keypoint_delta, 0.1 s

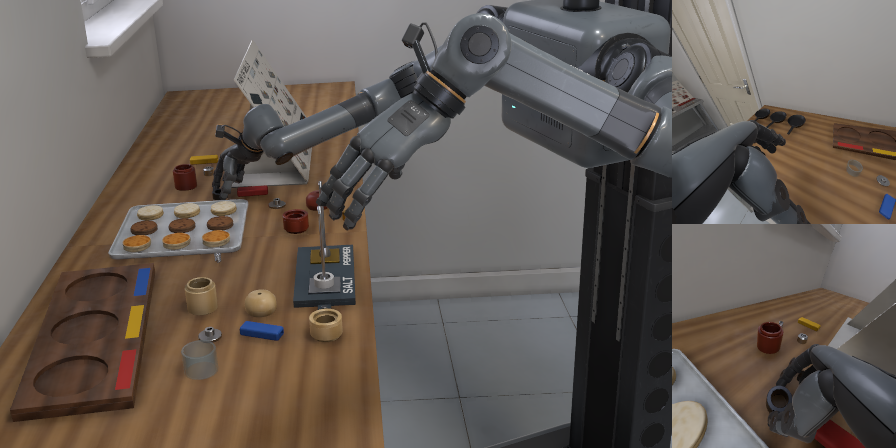R -309 745 1897, -37 91 -18, -31 6 95, 18, tips 17 21 123, 25 68 125, 6 44 69, -13 40 61. L 13 405 1021, -29 89 35, 70 -5 71, 96, tips 17 13 122, 29 -106 123, 6 -107 125, -18 -107 121. Base. Camera 1610, -2 41 91, 100 6 0

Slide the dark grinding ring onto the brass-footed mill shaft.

R500499500495502514504500487t501511498i499490497m500500498r500500498 L500500500t500500500r500500500 B500500500
